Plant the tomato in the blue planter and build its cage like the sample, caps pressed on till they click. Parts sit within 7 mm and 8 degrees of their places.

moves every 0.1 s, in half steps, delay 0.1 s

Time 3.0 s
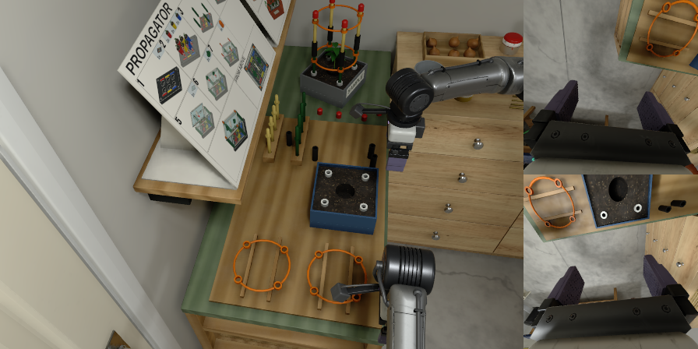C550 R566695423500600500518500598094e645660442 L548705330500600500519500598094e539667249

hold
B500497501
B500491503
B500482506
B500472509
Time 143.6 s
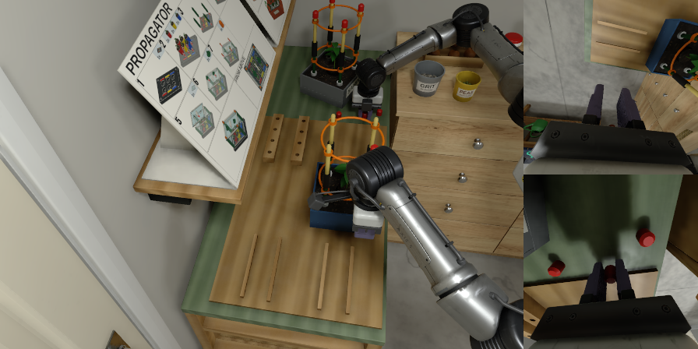C550 R572763526501600500599499485018e647695547 L541692369502600501519499598025e584666303

R477418436500478500500
R476418434499480498500
R476420434499480498500
R476418434500480500500e452466486
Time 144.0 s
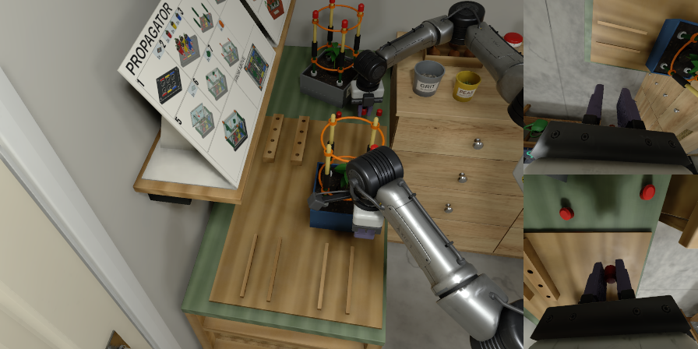C550 R566743510501600500600499503018e638691546 L541692369502600501519499598025e584666303

R476420434500482500500e449462484
R474418435500484500500e446460480
R473420434500484500500e443458475
R473420434497486499500e446454473
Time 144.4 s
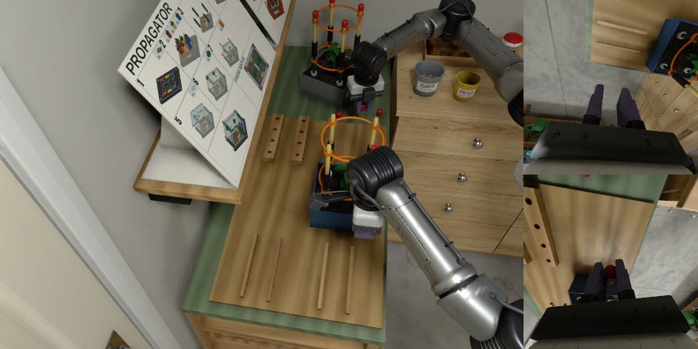C550 R562727497501600501599499515018e629684543 L541692369502600500519499598025e584666303

R474420435497486499500
R473420434500486500500
R472422432500488500500
R470426429500490500500
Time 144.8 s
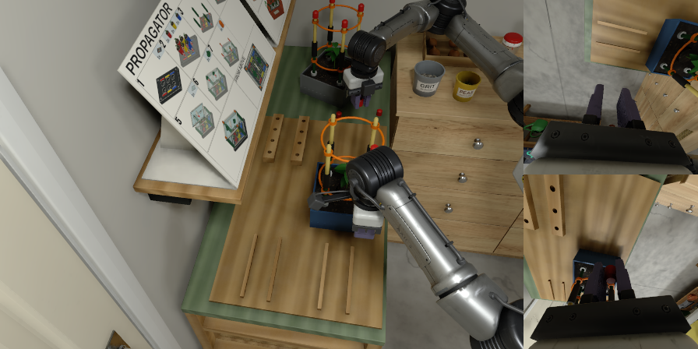C550 R555708481501600501596499527018e614671534 L541692369502600501519499598025e584666303

R467428428500490500500
R464434423500490500500e444448441
R462440420500488500500e446450435
R458452415500486500500e444458429
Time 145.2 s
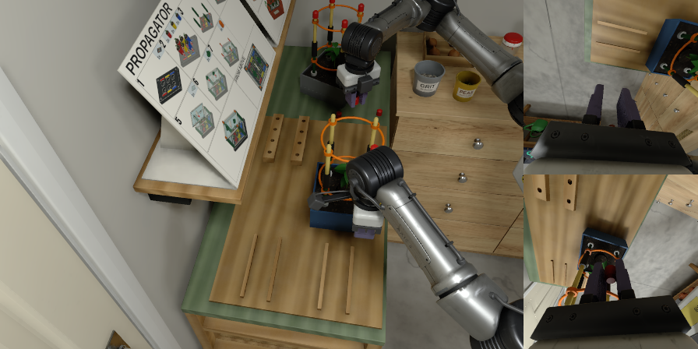C550 R549694467501600500594499533018e604663524 L541692369502600500519499598025e584666303

R455464410500486500500e444462422
R453476406499484503500
R453486406499482503500
R451494408500482500500
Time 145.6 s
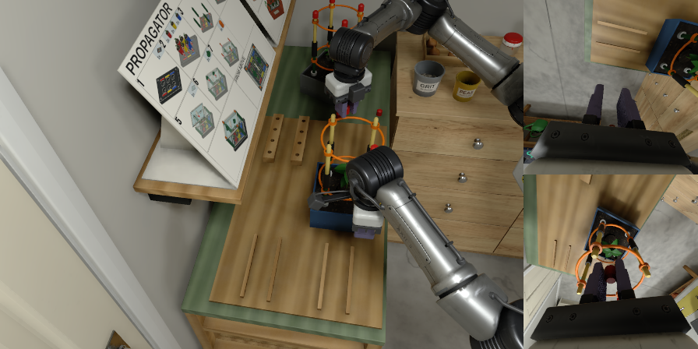C550 R538685445500600501589499545018e589654503 L541692369502600500519499598025e584666303

R453500411500482500500
R464502430498486501500
R475504454498492501500
R488502479
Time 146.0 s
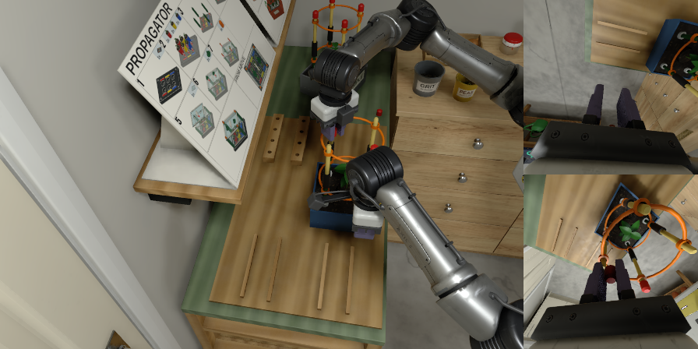C550 R530685429501600501584499554018e582654490 L541692369502600500519499598025e584666303

hold
hold
R499510503
R501520502503498501500
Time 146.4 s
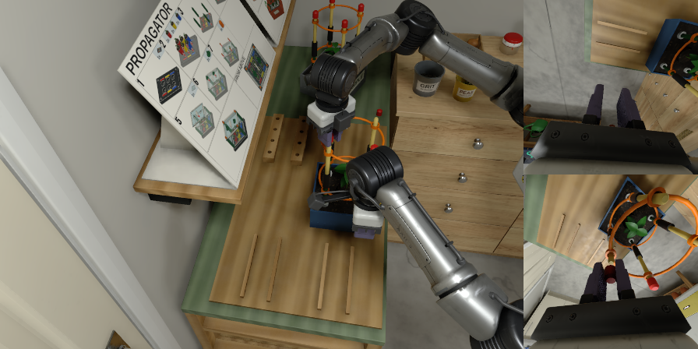C550 R528685427500600500583500555018e581654487 L541692369502600501519499598025e584666303

R501524502e501502504
R500522500
R500526500
R501530502
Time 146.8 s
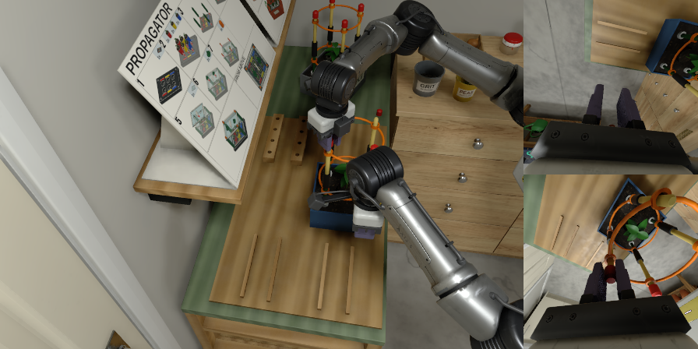C550 R528689427500600501583499556018e580655488 L541692369502600501519499598025e584666303

R501528502
R503528501
R504528499
hold
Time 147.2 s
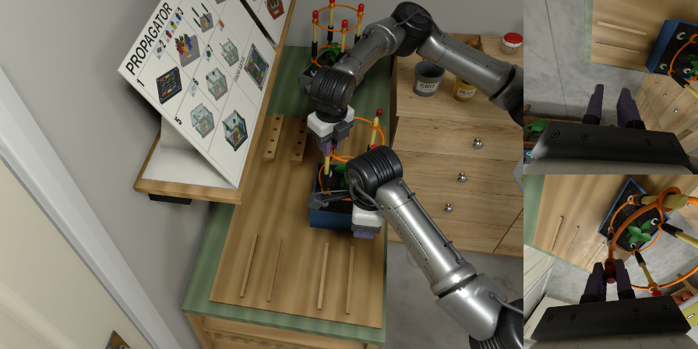C550 R528693427499600501583500556018e580657489 L540691369502600501519499598025e584666303

R503516501
R501506502
R503496501
R502488499
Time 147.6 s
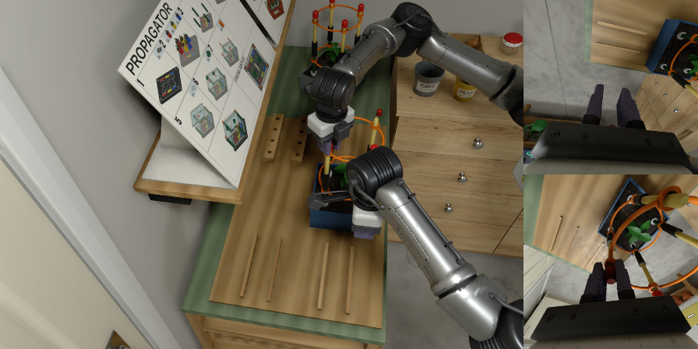C550 R528693427500600501583500556018e580657489 L541692369502600501519499598025e584666303

R500488500
R498492501
hold
hold
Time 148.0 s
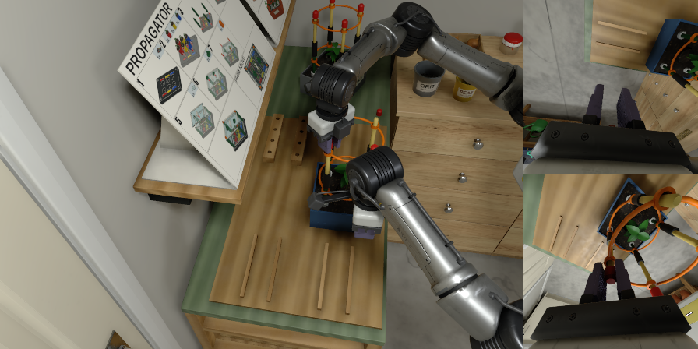C550 R528691427500600501583499556018e580656489 L541692369502600501519499598025e584666303

hold
R499490498
R500480500
R500474500
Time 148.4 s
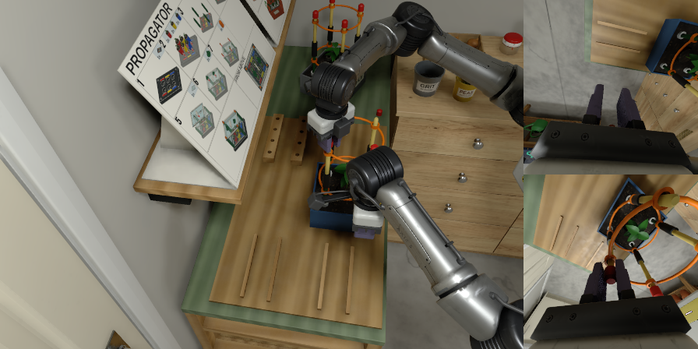C550 R528689427500600501583499556018e580656488 L541692369502600501519499598025e584666303

R500476500
R500486500
hold
hold
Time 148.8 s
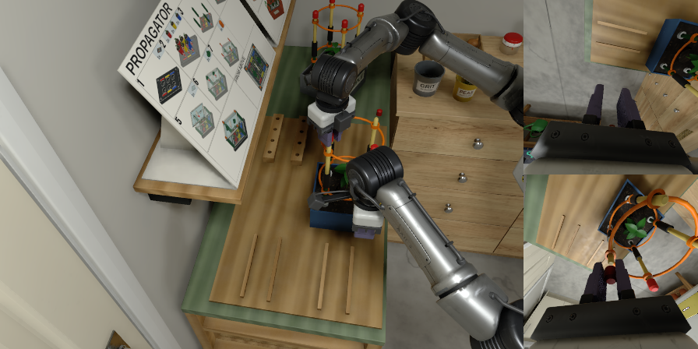C550 R528685427500600501583499556018e581654487 L541692369502600501519499598025e584666303

R500510500
R502520499
R502524499e502504506
R500522500
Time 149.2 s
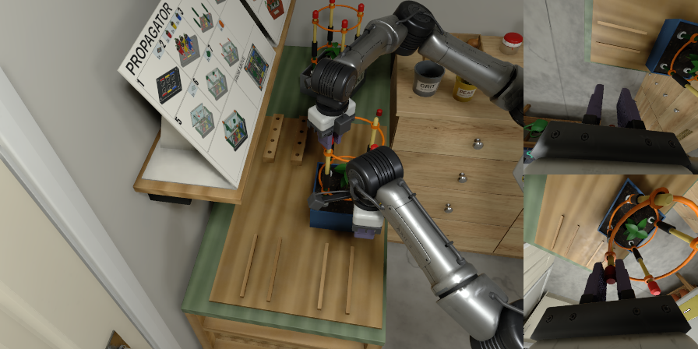C550 R529688427500600501583499556018e580655488 L541692369502600501519499598025e584666303

R500524500
R500530500
R501528502
R501526502
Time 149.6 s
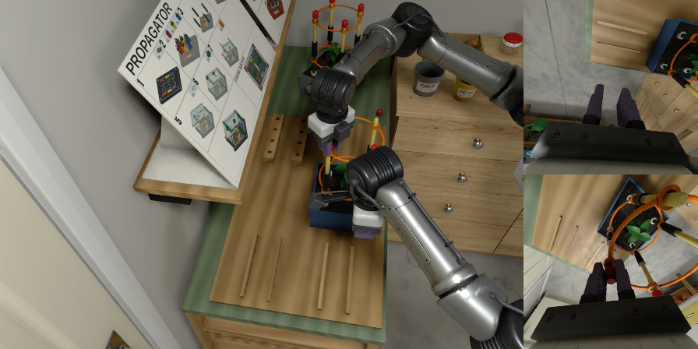C550 R528693427500600501583500556018e580657489 L541692369502600501519499598025e584666303

R503528501500500500500
R504526499
R504518499
R503506501
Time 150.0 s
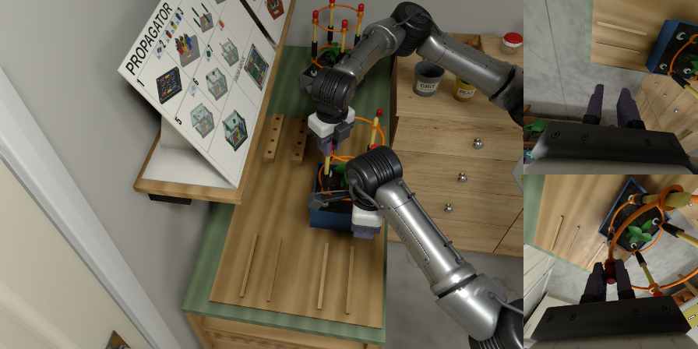C550 R528693427499600501583501556018e580657490 L540692369502600501519499598025e584666303

R503496501
R500488500
R499488498
R498492501
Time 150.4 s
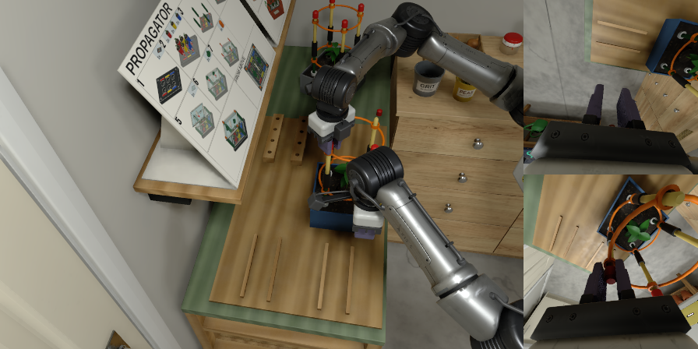C550 R529692427500600501583500556018e580657489 L541692369502600501519499598025e584666303

hold
hold
hold
hold
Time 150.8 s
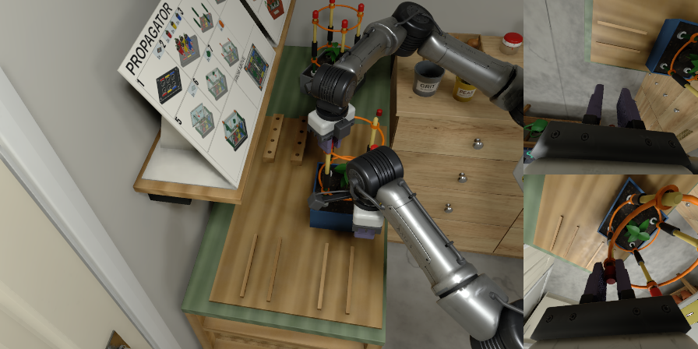C550 R529691427500600501583500556018e580656489 L541692369502600501519499598025e584666303

hold
hold
hold
hold
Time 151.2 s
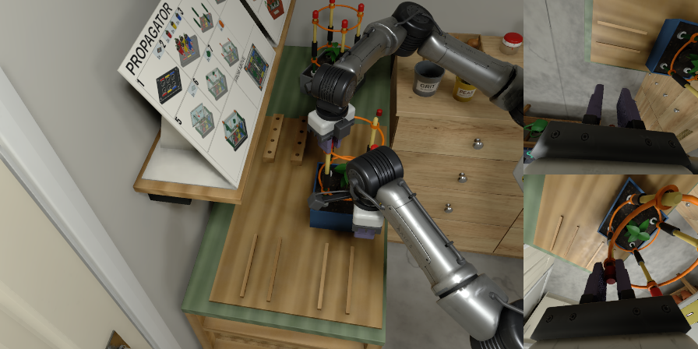C550 R528691427500600501583500556018e580656489 L541692369502600501519499598025e584666303

hold
R500506500
R500512500500500500516
R500510500
hold
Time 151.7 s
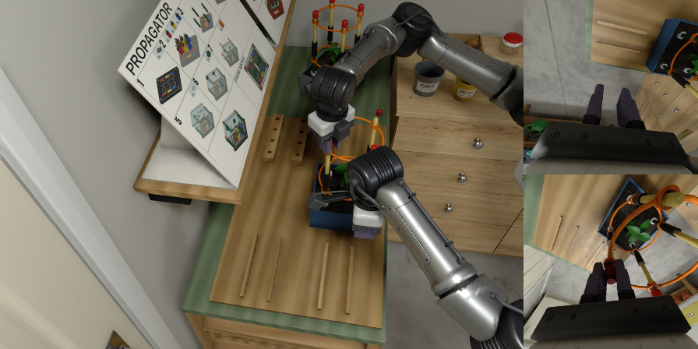C550 R528693427500600501583500556018e580657489 L541692369502600501519499598025e584666303

hold
hold
hold
hold
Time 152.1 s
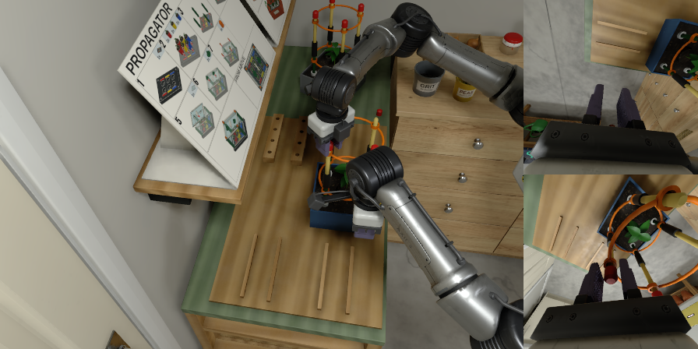C550 R528693427500600501583500556033e580657489 L541692369502600501519499598025e584666303

hold
R500498500
R500484500
R501466502500502500504
R499458517e513476501
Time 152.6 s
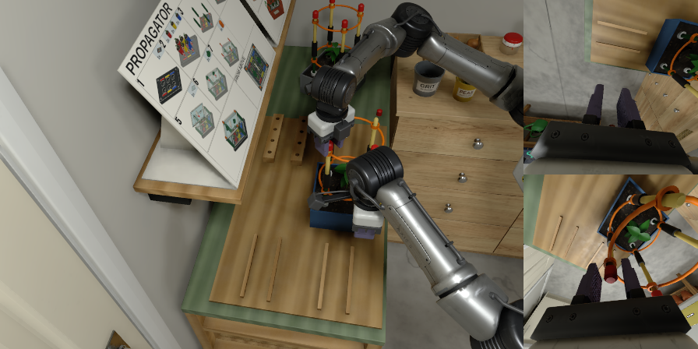C550 R529690427500600501583500556034e580656489 L541692369502600501519499598025e584666303

R498460537503504501500
R501472571504506502500
R502488597504508502500
R505508609503508501500
